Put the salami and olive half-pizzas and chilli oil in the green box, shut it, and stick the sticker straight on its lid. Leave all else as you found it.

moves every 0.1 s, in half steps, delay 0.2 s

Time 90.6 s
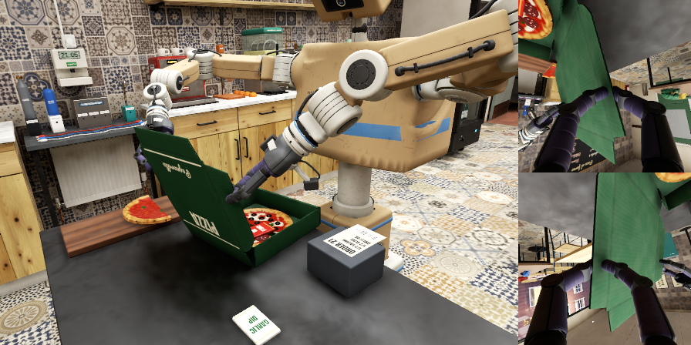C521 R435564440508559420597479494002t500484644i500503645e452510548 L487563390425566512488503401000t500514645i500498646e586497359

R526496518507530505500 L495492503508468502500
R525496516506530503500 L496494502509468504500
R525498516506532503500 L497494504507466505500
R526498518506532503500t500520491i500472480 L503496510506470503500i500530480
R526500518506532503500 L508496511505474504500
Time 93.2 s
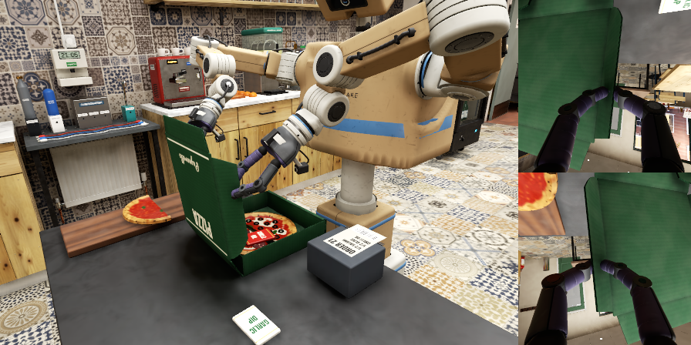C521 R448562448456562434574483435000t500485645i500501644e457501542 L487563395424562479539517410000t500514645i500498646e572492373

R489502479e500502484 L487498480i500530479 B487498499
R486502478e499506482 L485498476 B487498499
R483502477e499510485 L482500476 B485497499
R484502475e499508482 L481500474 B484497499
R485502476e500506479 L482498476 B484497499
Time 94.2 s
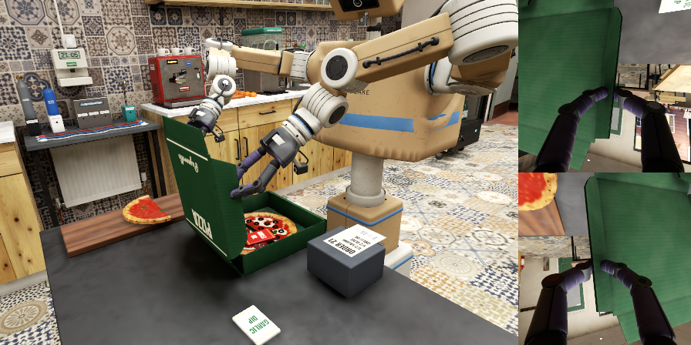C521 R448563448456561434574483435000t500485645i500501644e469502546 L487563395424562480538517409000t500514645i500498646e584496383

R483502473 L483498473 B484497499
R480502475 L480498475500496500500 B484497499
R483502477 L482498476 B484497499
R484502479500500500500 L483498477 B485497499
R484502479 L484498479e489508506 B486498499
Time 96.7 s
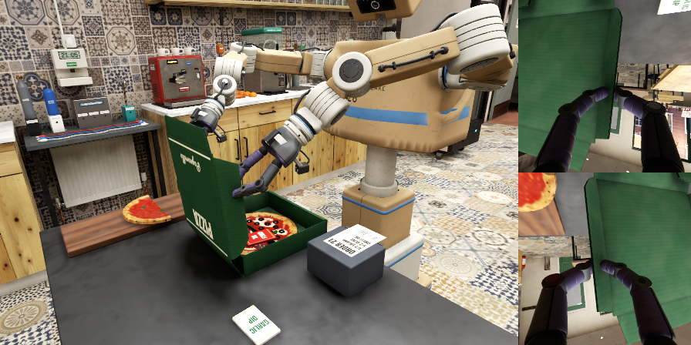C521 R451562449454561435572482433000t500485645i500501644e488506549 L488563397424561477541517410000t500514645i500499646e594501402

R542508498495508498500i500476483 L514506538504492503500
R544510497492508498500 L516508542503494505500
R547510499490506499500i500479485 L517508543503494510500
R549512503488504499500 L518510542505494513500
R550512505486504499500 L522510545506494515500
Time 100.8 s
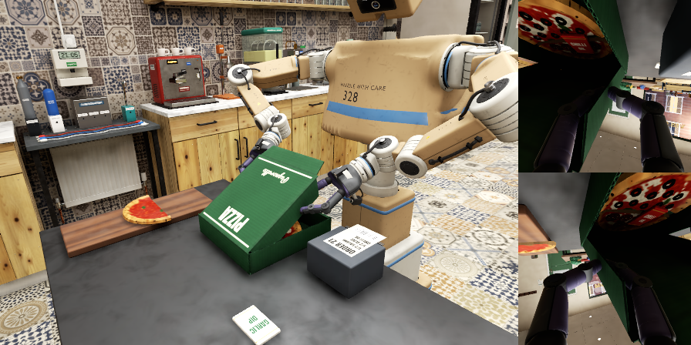C521 R489588472456547423580483443000t500489643i500502645e484526565 L523589425413545479531516406000t500511644i500498646e608528392

L504498503498498501500
hold
hold
hold
R502498504t500510496i500478486 L504498500502502499500t500489495i500525484
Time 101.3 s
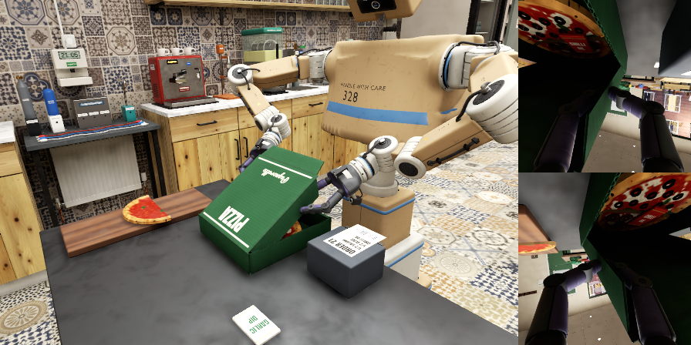C521 R489588472456547423580482443000t500489643i500502645e484526565 L523589425413545478531515406000t500511644i500498646e607529392

R498500505t500503499i500493497 L505498497504504498500t500497498i500508496
R496500509t500499500i500501500e500510513 L508498493505506497500t500501500i500499500e526498486
Rt500496500i500503500e499510512 Lt500504500i500497500
Rt500493501i500505499 Lt500506501i500495499
Rt500490502i500514499 Lt500509501i500487498
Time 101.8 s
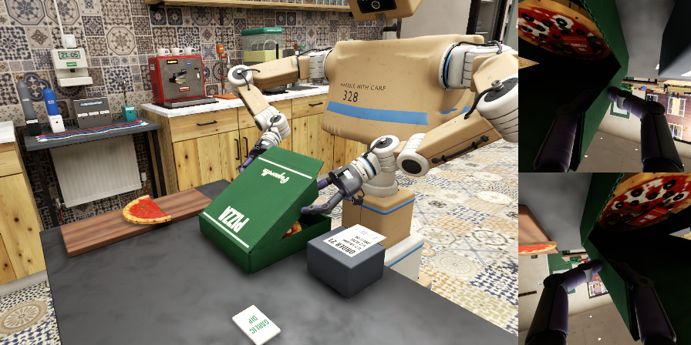C521 R488588473456546423580482443003t500488643i500507646e484528567 L524589425413547482529517406002t500512644i500493647e611528390

Rt500494502i500516499 Lt500505501i500485498
Ri500514500 Lt500502501
Rt500499501i500505501 Lt500500501i500495501
R504498503e501508506 L504498503i500501501
Ri500498501e502514508 L505500504e504514500
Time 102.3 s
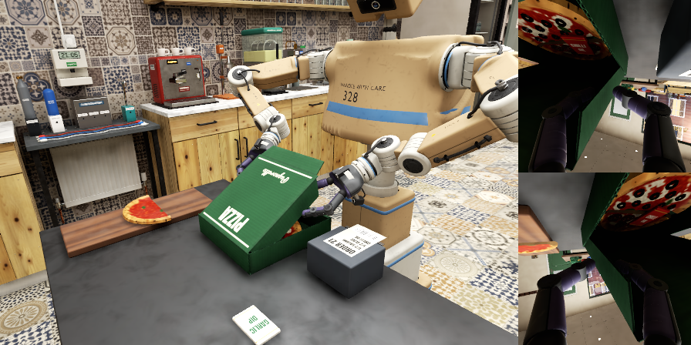C521 R488588473456547423580482443027t500479645i500523646e484528567 L524589424414547482529517406024t500519645i500478645e612528390

R505500504 L505500504e509520500
Re503516505 L506498503e511518499
R506500503e503518510 L506498503e509516500
R510502506e506524511 L508502507e507520501
R522508515e508538511 L519510515501500502500e514536504
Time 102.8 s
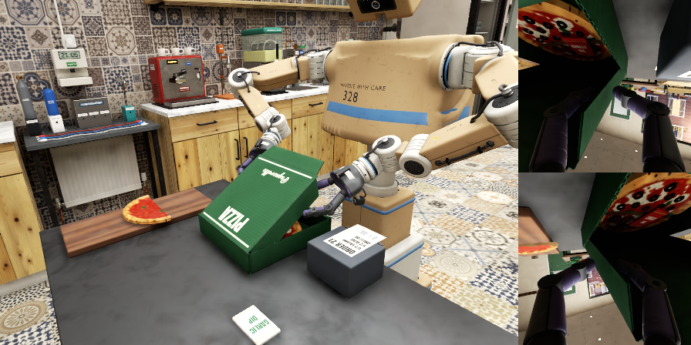C521 R489589473456547423580482443026t500479646i500521647e485531569 L524589425414547482529517406022t500519646i500481646e614532390

R531514524e515552515 L532516521e518552508
R528518530e518558520 L540518519e526558511
R518514533e518548529 L541514508e534548509
R497508540e510518540 L538508482
R476498545500502500500 L532496462500500500500
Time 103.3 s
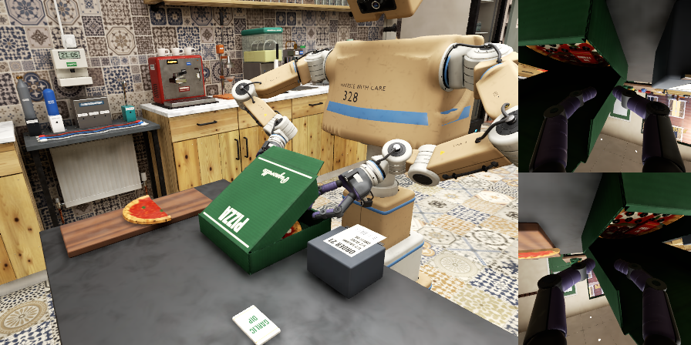C521 R494593480456547424580482443026t500479646i500521647e488543575 L532593428414547483529518406022t500519646i500481646e621544392

R466482539504502495500e492450557 L524482455503498494500e554450473
R463468529510504490500e485420549 L516468457506496485500e542424473
R469464519513504486500e481404519 L509464466507496483500e511406478
R472466515514506488500e485408492 L506466469507494483500
R483482511510506493500 L507482480505494488500
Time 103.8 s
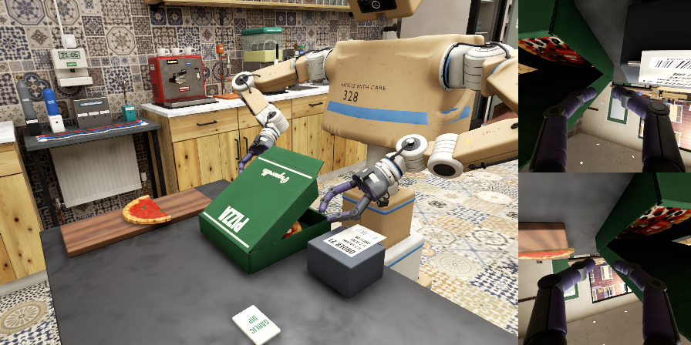C521 R486588488457553427578481440026t500479646i500521647e486529587 L537588417418554482532519407022t500519646i500481646e631529386

R493492508505502497500
L503498501
hold
R504490498504496498500t500492500i500508500 L495496498499504498500
R502464499516482496500t500480500i500519500e492426481 L472490486495514491500
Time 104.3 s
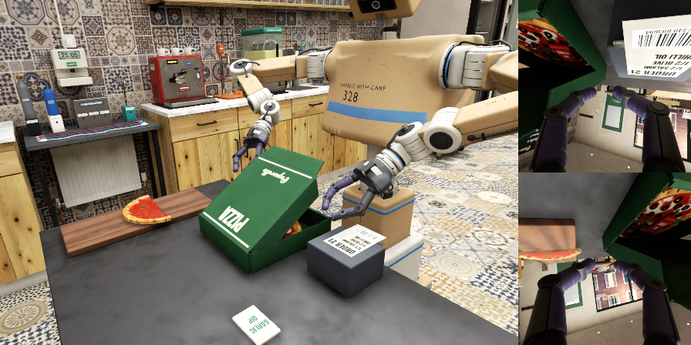C521 R484586490457558431576481438026t500479646i500521647e485522586 L538586415421558482535519408022t500519646i500481646e630522385

R496440505531470490500t500470500i500530500 L446484468491526484500
R491428512541464487500t500464500i500537500 L427480453488534477500
R492422511545462487500t500466501i500538500 L418476449487538473500
R498420501545458487500t500477500i500526499 L410476451487540471500e410448531
R507428487542454489500t500490500i500514499 L408484461488536474500
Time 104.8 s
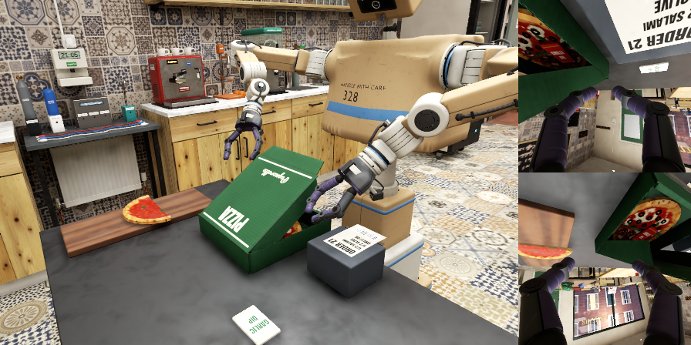C521 R483571491481578441589489457105t500438647i500560648e487498584 L522583405428570495513507401022t500519646i500481646e619511387

R518442465534448491500t500494499i500504499 L403496480491526484500
R531458440524444494500e521454391 L401510501495514491500
R540478419512444498500t500498499e523472383 L405524517498506496500
R546496409504448500500t500501500 L415528523
R550504407501448502500 L432524521
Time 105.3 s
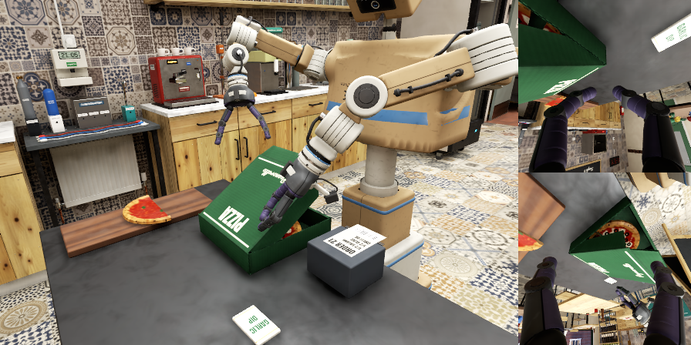C521 R489559479510592462599490501126t500424646i500574647e492484560 L495585402439579506491501400022t500519646i500481646e591510402

R551504402498446501500 L450518518
R550504403498448501500 L478510510
R545504412498454501500
R540502426498462501500
R527500449498474501500
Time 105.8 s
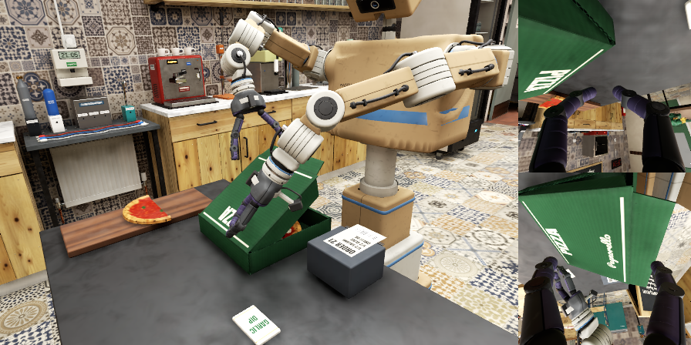C521 R502561453527592472587489548126t500426646i500574647e505487528 L483589405439579505492500400022t500519646i500481646e580517413

R515498474498486501500
hold
hold
hold
hold
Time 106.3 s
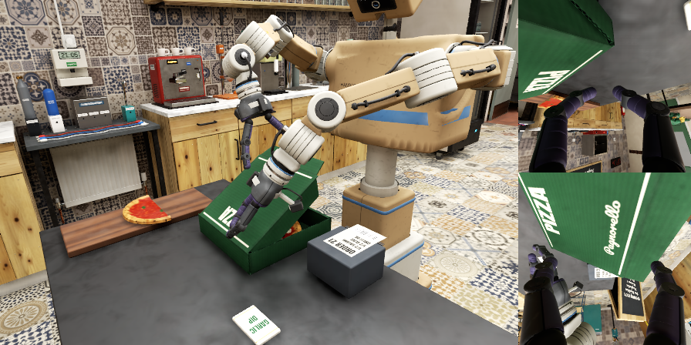C521 R505561445530592476580490559126t500426646i500574647e513491518 L483589405439579505492500400022t500519646i500481646e580517413

hold
R504498507 L505496504
L507494505
hold
hold
hold
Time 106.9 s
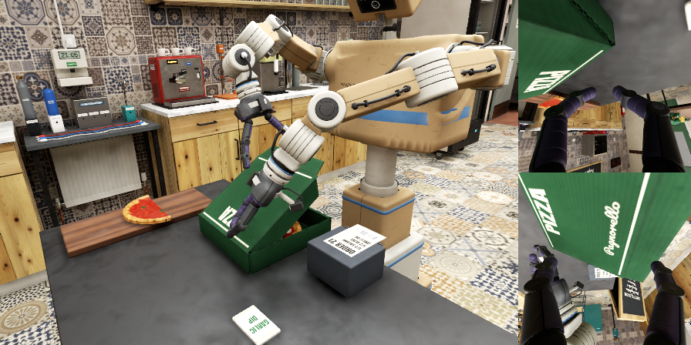C521 R506561446530592475581490558126t500426646i500574647e512491519 L484589405439579505492500400022t500519646i500481646e581516412

R506522506 L497508511
R511544508 L492516518
R516552512 L491520521
R521552518 L491520521
R525552521 L491518521
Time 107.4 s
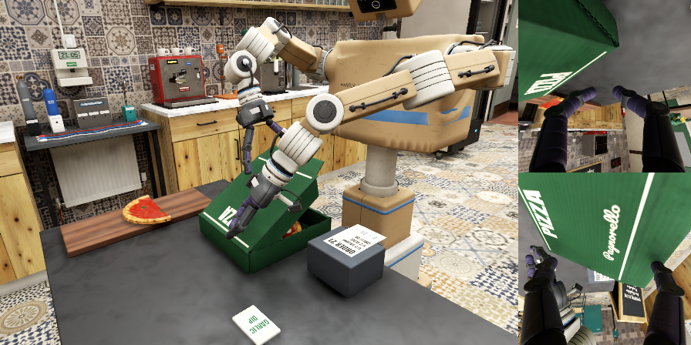C521 R507568446530592475581490558126t500426646i500574646e510494520 L482592407439579505492500400022t500519646i500481646e578519416

R525554521 L493518520
R524556519 L497514515
R523556517 L501514511
R520554516496500505500 L503512505
R519554515494500510500 L505510504
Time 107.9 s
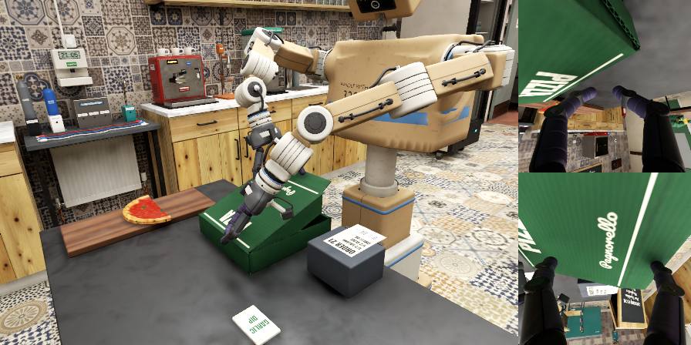C521 R513584451530592475581490558126t500426646i500574647e504501523 L479597411439579505492500400022t500519646i500481646e575524421

R517550514490500515500e489518508 L506510506
R514542513487500518500 L506510503
R509530509486500517500 L506504503
R506518503490500515500 Li500499501
R505512504489500517500
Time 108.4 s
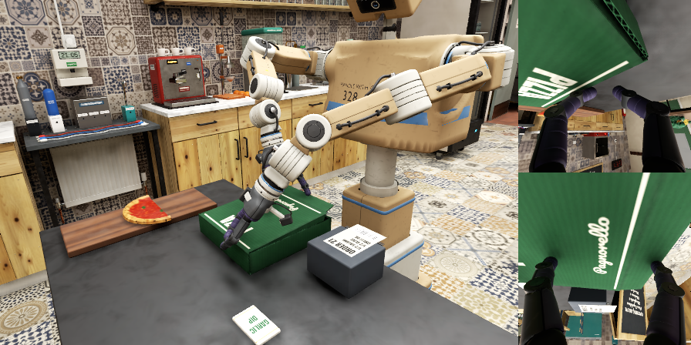C521 R517598454519593468581504559126t500426646i500574646e500505526 L479601412439579505492500400021t500519646i500482646e574527423

R505510504485500519500 L508502502
R507512505485500519500i500499501 Li500498501
R508514507486500521500 Li500497501
R507514508487500518500i500497502
R503512505490500515500i500493503 Li500496502
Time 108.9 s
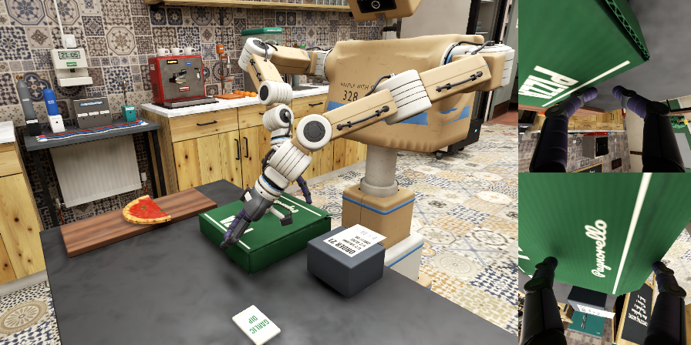C521 R518600454506590457579522557126t500426646i500577645e499506527 L479601412438579505492500400020t500519646i500483646e574527423

R498502501494500510500i500491504
R495496496497500506500i500490504 Li500496502
R489490492i500490504
R485486490i500488505 Li500496501
R482480487500500500500i500486506 Li500495501
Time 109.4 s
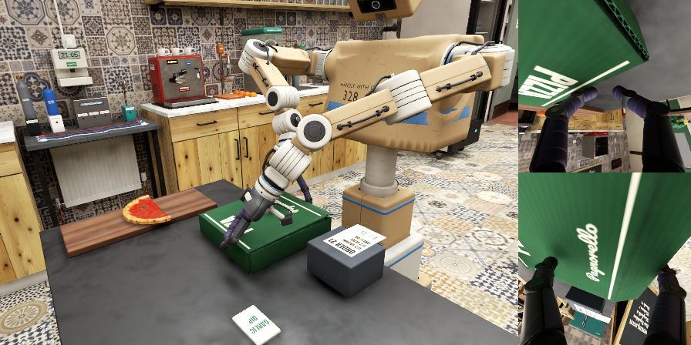C521 R518602455499588453576532556126t500426646i500580644e499506527 L479601412438579505492500400020t500519646i500482647e574527423

R482474487503500496500i500484506 Li500493502
R481474485504502495500i500482507 Li500492502
R478474485503502494500i500480508 Li500489503
R477480483505502493500i500477509 Li500487503
R474484482507502492500i500474510 Li500485503
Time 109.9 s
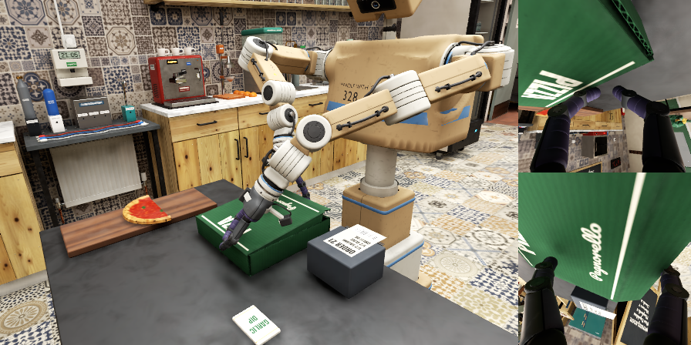C521 R515598452502590455577527557126t500426646i500584642e499504528 L478601411438578504493500400015t500519646i500487645e574527424

Ri500474509 Li500484504
R494492494i500479507 Li500482504
Ri500484504 Li500482504
Ri500488503 Li500481504
Ri500491502 Li500480504
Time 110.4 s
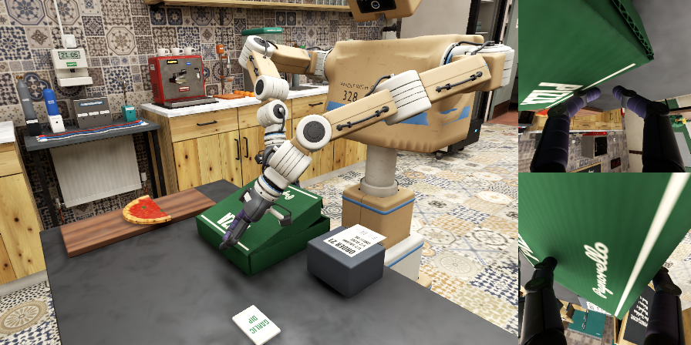C521 R512596450506591459579521558126t500425646i500567649e500504527 L478601411438578504493500400016t500519646i500487645e574527423

Ri500495501 Li500479504
Ri500496501 Li500479504
Rt500501500i500497501 Li500479504
Ri500498501
Ri500499501
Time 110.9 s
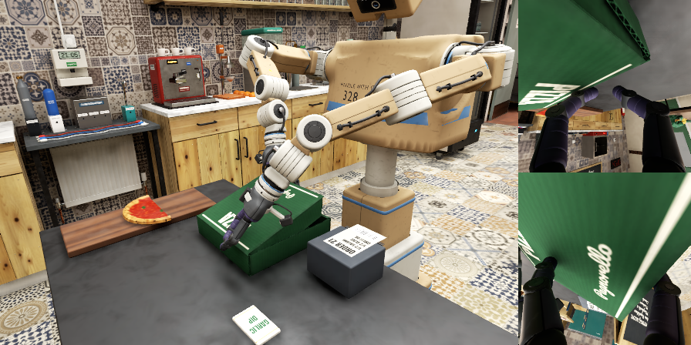C521 R512596450506591459579521558125t500425646i500567649e500504527 L478600411438579504493500400020t500519646i500483646e574527423

Ri500499500
R497498499503500496500i500499500 Li500482503
R494500497508500489500i500499500
R490502494510500485500 Li500484503
R491504496510502485500i500497502
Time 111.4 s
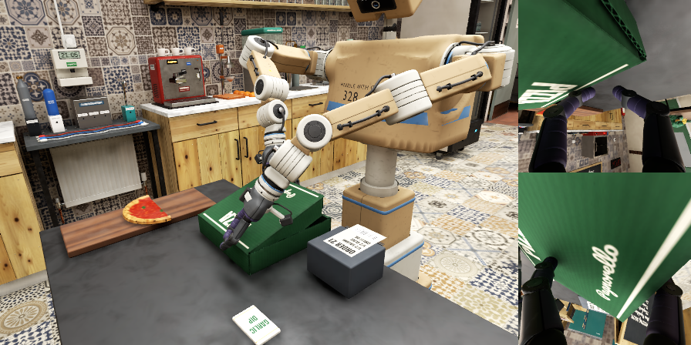C521 R512596450508591460579519558126t500425646i500572647e500504526 L478600411438578504493500400023t500519646i500479647e574527423

R493504499510502485500t500504502 Li500485503
R494502501509500488500
R496498500504500495500i500491504 Li500486503
R499490503495500507500t500502501i500489504
R500482504485500519500t500502501i500488504 Li500487503
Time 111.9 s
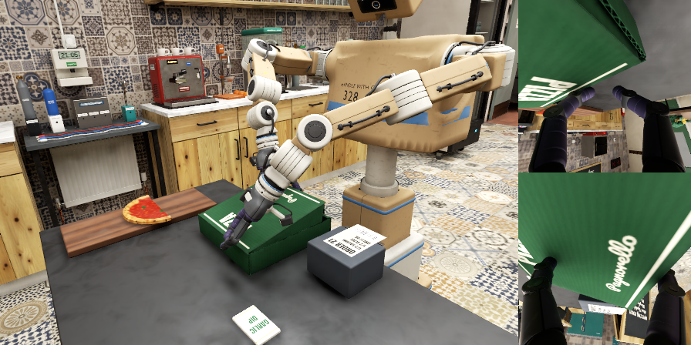C521 R511597449517593466580507559126t500425646i500579645e502507524 L479600411438578504493500400024t500519646i500479647e574527423

R499476503481500524500t500501500i500487504e494472515
R498476501482502526500t500499500i500486505e498472513
R496478500484502525500t500498499 Li500488502
R494478497485500522500i500487504
R491484496488500516500i500486505
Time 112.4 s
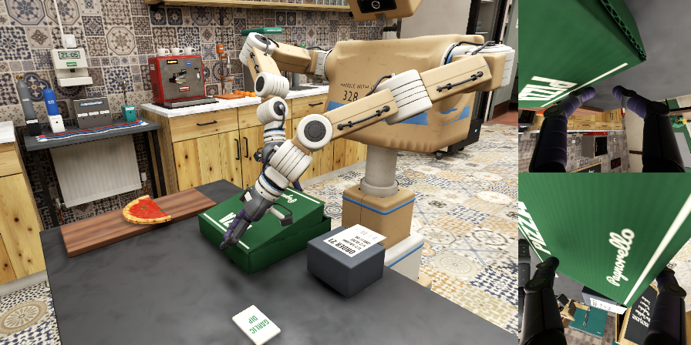C521 R511593449500589454577529556126t500427647i500577645e500500528 L479600411438578505493500400023t500519646i500479647e574527423

R491492496491500509500 Li500488502
R492498498495500507500 Li500488503
R496502500497502506500i500486505
R496506500 Li500489503
R496510500500500500500
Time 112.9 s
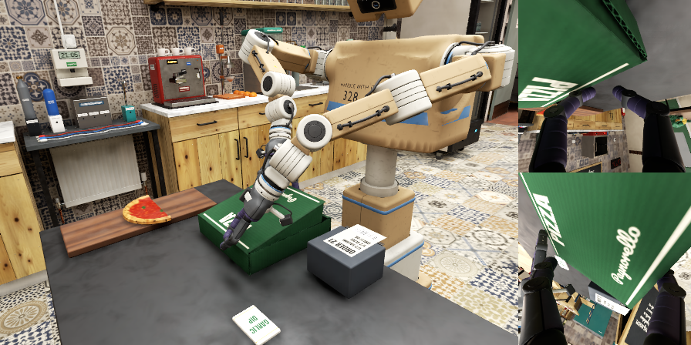C521 R510591448491585447573541554126t500425646i500576646e500500528 L479600411438578504493500400023t500519646i500480647e574527423

R494512497506500490500i500485505
R491514496515500481500
R492516498519500476500 Li500489502
R495516498518502474500
R498516501516502475500i500490504
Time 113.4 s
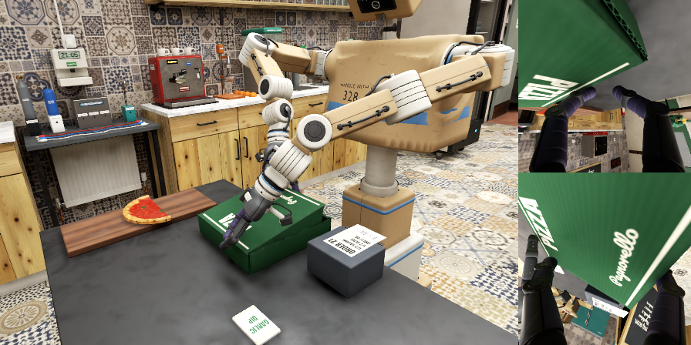C521 R510595448500589454577529557126t500425646i500572647e500503527 L478600411438578504493500400022t500519646i500481647e574527423

R500514500515500478500
R504508503512500484500i500497503
R505506504509500488500i500500502
R508508507510500485500t500503502i500504501
R509510509512502484500t500506503i500508499 Li500487502
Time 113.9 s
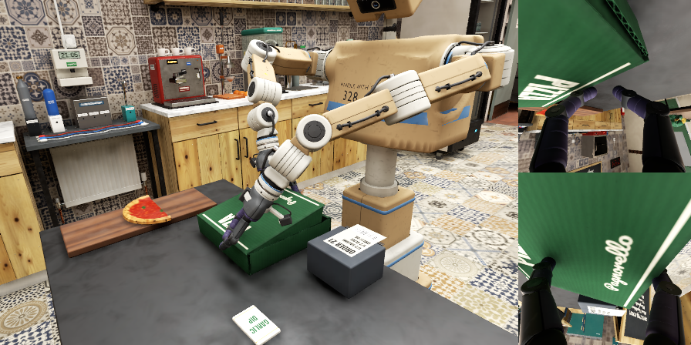C521 R511598449517593466580507559124t500422644i500562650e501507524 L478600411438578504493500400021t500519646i500482647e574527424

R508512507515502481500t500508504i500512497
R507514505516502480500t500512505i500517495
R505510504514502483500t500511504i500512496
Rt500509503i500505498
R507500508505500493500i500501499
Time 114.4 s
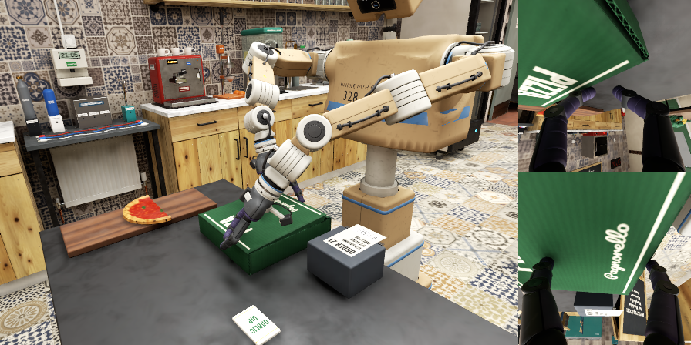C521 R512600450525593472581496559126t500423645i500571648e503510521 L478600411438578505493500400024t500519646i500479647e574527423

Rt500509503 Li500491502
hold
Li500492502
R505496509t500512502i500492500 L508496507t500501501i500491502
R500472513503502494500t500515501i500488500 L510472501
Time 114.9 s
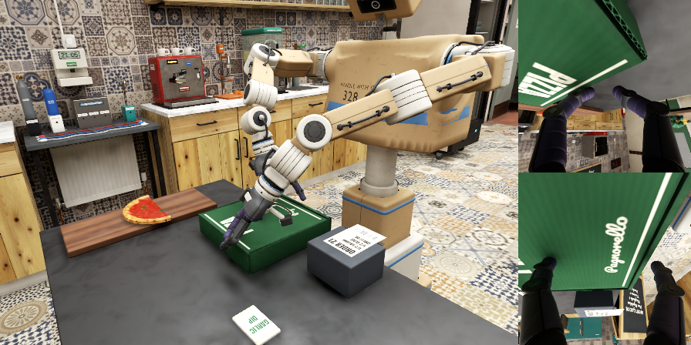C521 R512599450526593473581494559126t500424645i500574646e503510521 L479600411438579505493500400024t500519646i500479647e575527423

R493454520502512492500i500488500 L515452494496504500500t500501500i500493501
R480454527501530490500t500507499i500489500 L540448490488514507500i500504499
R471468531501546488500t500505499i500489500 L565452490480524513500i500508498
R470478532500554487500i500489500e458502561 L586460487473534517500i500509498
R471486531499556485500t500505500i500489500e465506557 L598470488469542519500
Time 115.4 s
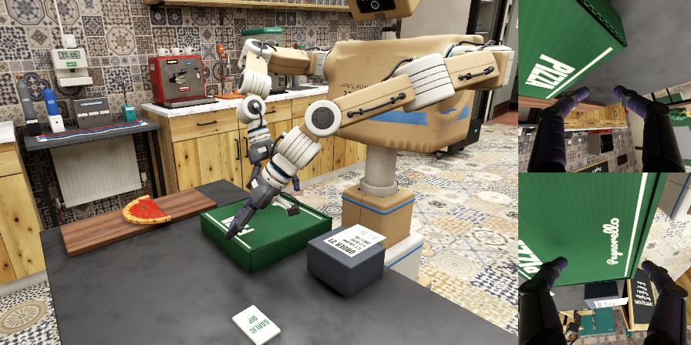C521 R508591455526591468591488540100t500441646i500557647e496506531 L486590409435576504483490402029t500520646i500474648e585516407

R469488531499558485500t500507500i500489500e468510558 L607472488468544520500
R469490531497558486500t500508500i500488500e473514555 L607474488466544521500
R467490531497558486500t500508500i500488500 L604476487466544521500e618504450
R467490531499558485500t500508500i500488500 L604474487467544523500e628518458
R469490531499558485500t500508500i500488500 L606478490467544523500e628524472
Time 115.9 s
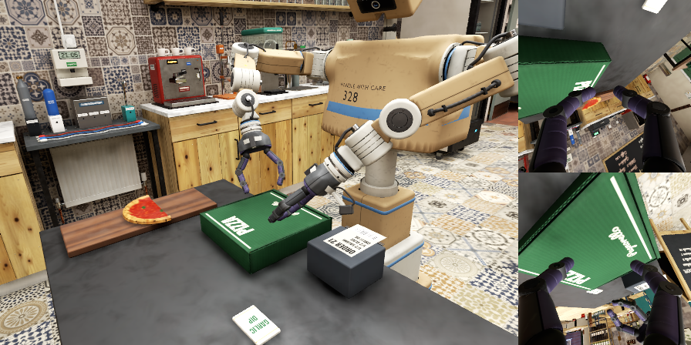C521 R498588463516587454596475487073t500451646i500541647e488508548 L513583405424564509453455424024t500520646i500480646e616510388

R469488531498558488500t500508500i500488500 L606482495467540523500e628528485
R467490531498558488500t500508500i500488500 L608492503466532525500
R471490530499556485500t500512500i500487500 L604502516470524528500
R471490527500554487500t500512500i500487500 L600514530472516529500
R474490523499546489500t500512500i500488500 L598524538474510532500e599548531
